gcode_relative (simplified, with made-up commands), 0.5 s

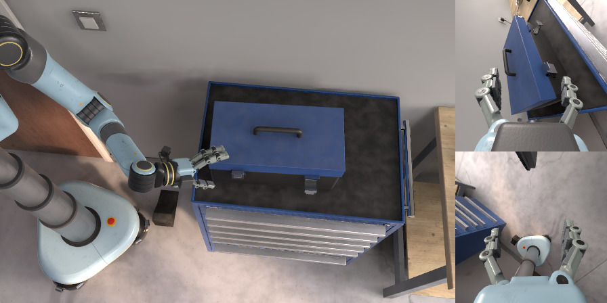R 504 -246 1101, 37 16 -92, -12 -97 -21, 104. L 486 514 1173, 33 83 -45, 16 -52 -84, 104. Camera 875 269 2369, -32 23 -92, 62 78 -2

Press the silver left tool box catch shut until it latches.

T1 G91 G1 X0.0 Y0.1 Z0.0
T2 G91 G1 X-11.5 Y-45.8 Z25.6 A-0.4 B0.3 C0.3 S103.8
